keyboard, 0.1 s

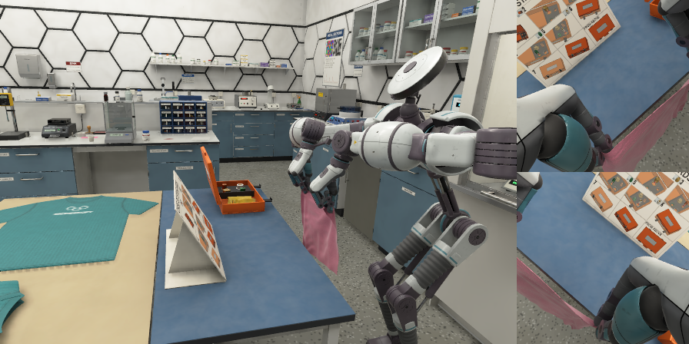R 215 456 1338, 32 94 10, -86 33 -39, 0, tips 18 53 153, 27 66 156, 9 55 79. L 271 455 1122, 34 94 5, 94 -34 4, 0, tips 13 -60 150, 32 -56 152, 9 -56 79. Base. Camera 1445, 1 28 96, 100 -3 0

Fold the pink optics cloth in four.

R> a8 f20 s2 L> a8 f20 s1
